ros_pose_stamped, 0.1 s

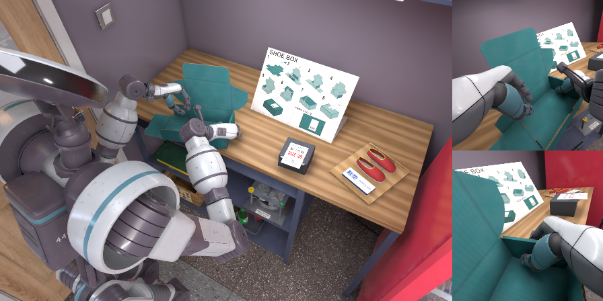R 699 44 891, 61 29 -74, 43 -90 1, 4, tips 26 46 152, 30 71 154, 6 70 154. L 602 220 1006, 17 -32 -93, -97 10 -21, 7, tips 22 -44 153, 30 -72 154, 6 -72 154. Base. Camera -82 -587 1953, 49 42 -77, 60 -80 -6
right_pose: {position: {x: 0.6994, y: 0.0438, z: 0.8909}, orientation: {x: -0.909, y: -0.207, z: -0.354, w: 0.078}}
right_gripper: {position: 0.0039}
right_thumb: {thumb_x: 0.0256, thumb_y: 0.0459, thumb_z: 0.1523}
right_index: {index_x: 0.0298, index_y: 0.0707, index_z: 0.1542}
right_middle: {middle_x: 0.0059, middle_y: 0.0698, middle_z: 0.1538}
left_pose: {position: {x: 0.6024, y: 0.2201, z: 1.0056}, orientation: {x: 0.648, y: -0.739, z: 0.178, w: 0.045}}
left_gripper: {position: 0.0070}
left_thumb: {thumb_x: 0.0217, thumb_y: -0.0444, thumb_z: 0.1534}
left_index: {index_x: 0.0299, index_y: -0.0719, index_z: 0.1545}
left_middle: {middle_x: 0.0057, middle_y: -0.0717, middle_z: 0.1544}
base: {forward: 0.0000, left: 0.0000, turn_left: 0.000}

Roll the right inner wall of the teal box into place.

right_pose: {position: {x: 0.6983, y: 0.0445, z: 0.8889}, orientation: {x: -0.911, y: -0.202, z: -0.352, w: 0.076}}
right_gripper: {position: 0.0000}
right_thumb: {thumb_x: 0.0266, thumb_y: 0.0679, thumb_z: 0.1433}
right_index: {index_x: 0.0288, index_y: 0.0557, index_z: 0.1482}
right_middle: {middle_x: 0.0059, middle_y: 0.0618, middle_z: 0.1498}
left_pose: {position: {x: 0.5696, y: 0.2558, z: 0.9959}, orientation: {x: 0.727, y: -0.655, z: 0.181, w: 0.093}}
left_gripper: {position: 0.0123}
left_thumb: {thumb_x: 0.0217, thumb_y: -0.0404, thumb_z: 0.1534}
left_index: {index_x: 0.0299, index_y: -0.0759, index_z: 0.1545}
left_middle: {middle_x: 0.0057, middle_y: -0.0757, middle_z: 0.1543}
base: {forward: -0.0001, left: 0.0001, turn_left: 0.000}
